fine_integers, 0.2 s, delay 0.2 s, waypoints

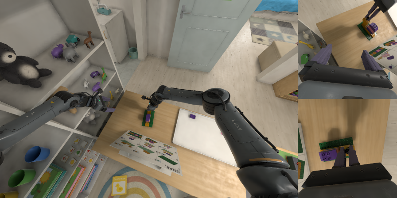R 571 -108 95, 13 27 -95, 90 -43 0, 14. L 613 173 235, 13 -54 -83, -96 -29 4, 94. Base. Camera 224 -17 890, 48 -13 -87, -26 -97 0
57061,-10823,9533,-24957,-15818,-3824,1442,61252,17283,23456,21711,-15892,6324,9400,0,0,0

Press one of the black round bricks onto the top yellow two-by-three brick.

57069,-10839,9195,-24957,-15824,-3834,0,61255,17274,23461,21709,-15892,6325,9400,5,4,-2
